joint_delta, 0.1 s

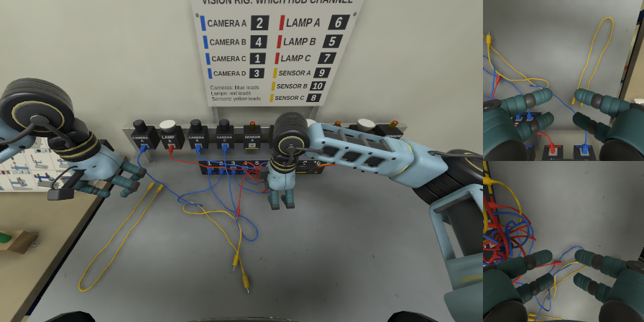R joints 83 39 -79 119 -92 99 75, 384 -102 160, 0 0 -100, -100 -9 0, 26, tips 19 -21 109, 19 21 109, -19 21 109, -19 -21 109. L joints 82 80 -62 130 -78 106 141, 349 286 237, 0 0 -100, 0 100 0, 25, tips 19 21 109, 19 -21 109, -19 -20 109, -19 20 109. Torso joints 734. Base. Head 0 47. Camera 132 -7 574, 68 0 -73, 0 -100 -1

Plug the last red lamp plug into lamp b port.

R500502498500498501480499t500500500i500501500m500500501r500500500 L502494500501501503507501t500500500i500500500m500500500r500500500 B500501500
